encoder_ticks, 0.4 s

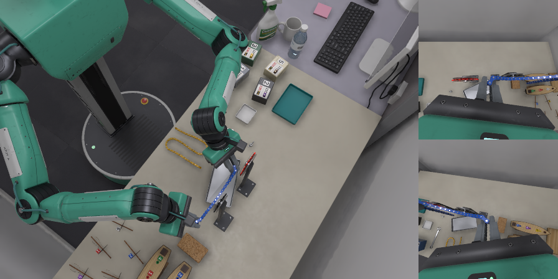R joints 62 30 -45 88 -125 82 11, 758 -168 410, 48 28 -83, 49 -87 -1, 7. L joints 67 14 -59 88 -143 93 52, 732 28 409, 55 -3 -83, -7 -100 -1, 7. Torso joints 812. Camera 863 -232 1422, -23 26 -94, 73 68 0
2748,2388,1531,3048,625,2982,2174,7,2815,2212,1380,3049,419,3107,2635,7,812

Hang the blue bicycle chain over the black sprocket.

2725,2383,1521,3017,622,2934,2133,0,2791,2212,1361,3030,393,3070,2641,0,812
